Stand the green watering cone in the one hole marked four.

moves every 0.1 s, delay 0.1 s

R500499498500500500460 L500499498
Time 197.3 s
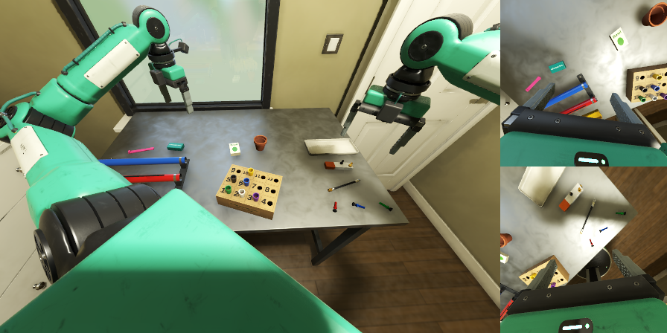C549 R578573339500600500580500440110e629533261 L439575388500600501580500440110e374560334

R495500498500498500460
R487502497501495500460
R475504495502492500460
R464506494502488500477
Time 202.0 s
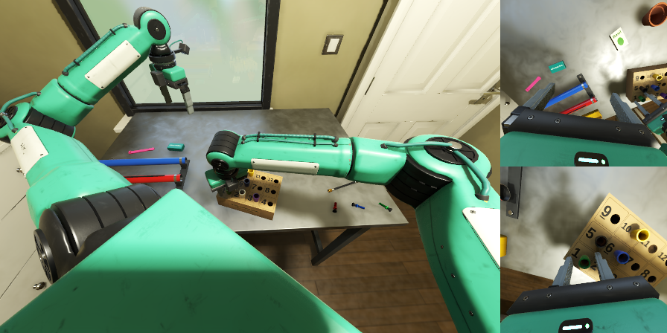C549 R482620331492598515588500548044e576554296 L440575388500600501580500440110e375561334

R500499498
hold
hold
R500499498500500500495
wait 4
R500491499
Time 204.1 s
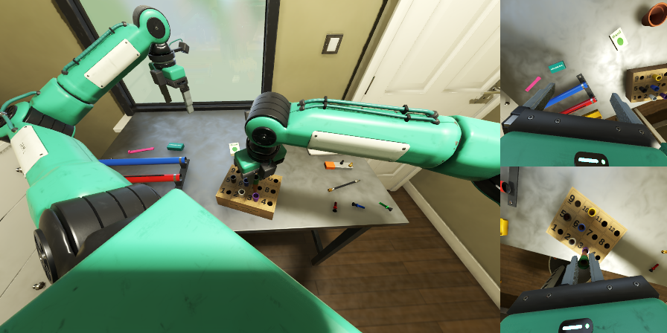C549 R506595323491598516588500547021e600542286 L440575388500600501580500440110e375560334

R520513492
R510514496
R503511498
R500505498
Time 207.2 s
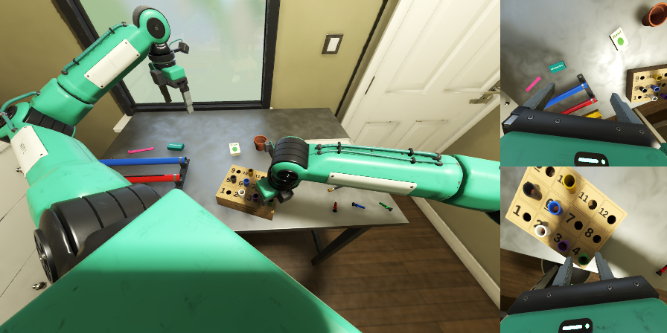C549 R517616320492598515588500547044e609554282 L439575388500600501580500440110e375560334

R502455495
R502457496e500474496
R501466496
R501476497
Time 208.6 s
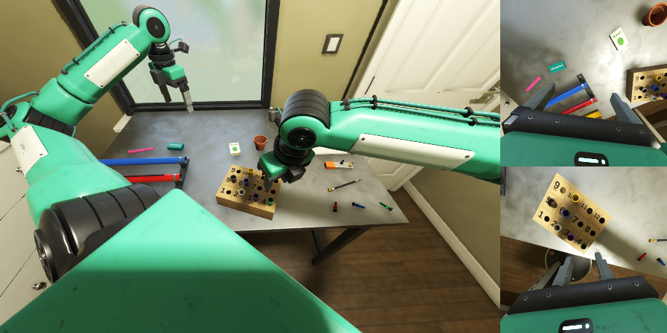C549 R518592318492598515588500547044e610540279 L439574388500600501580500440110e375560334

done
